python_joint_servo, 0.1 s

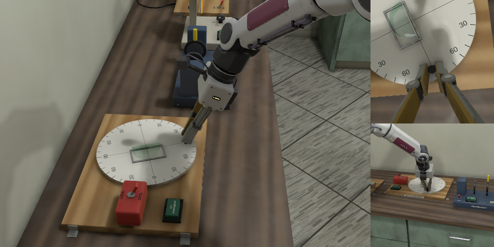R joints 0 43 87 31 38 -73, 668 83 56, 26 31 -91, 77 -64 0, 14. Camera 50 597 711, 61 -50 -61, -64 -77 -1
arm.servo_j([0.007, 0.750, 1.527, 0.536, 0.667, -1.280])
arm.gripper.move(0.014)

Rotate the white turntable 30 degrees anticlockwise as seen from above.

arm.servo_j([0.034, 0.821, 1.379, 0.518, 0.805, -1.408])
arm.gripper.move(0.009)
